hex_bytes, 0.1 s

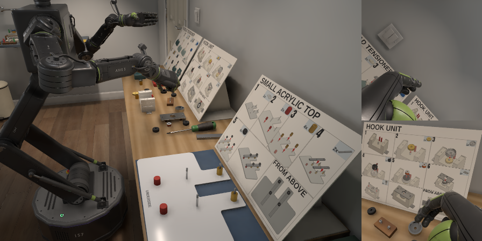R -61 413 1075, -10 82 56, 97 -4 24, 28, tips 15 25 125, 24 68 126, 6 69 125, -10 40 66, -21 40 59. L -179 177 1495, 64 -7 -76, -76 4 -65, 96, tips 15 12 123, 21 -106 124, 4 -106 125, -13 -107 122, -28 -104 102. Base. Camera 544, 0 47 88, 100 0 0

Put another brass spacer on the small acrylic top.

8CD79C87984A77075AB468008008008008008008008008008008008008008008007FF7FC7FD800800800000800800800800800800800800800800800800800800800800800800
